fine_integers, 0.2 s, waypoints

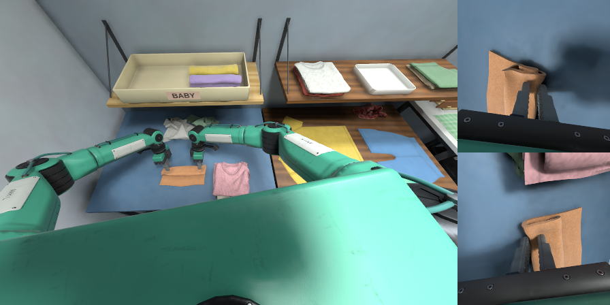R 511 81 23, -35 14 -93, -92 13 37, 14. L 534 258 23, -36 -2 -93, 92 -16 -35, 14. Base. Camera 122 -11 807, 49 -9 -87, -18 -98 0
51090,8089,2281,18990,-22162,-5008,1385,53359,25825,2293,-21930,-18792,4341,1374,0,0,0

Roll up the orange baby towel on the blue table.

50925,8058,2252,18990,-22165,-5004,1217,53265,25844,2272,-21942,-18792,4391,1074,1,-2,-2
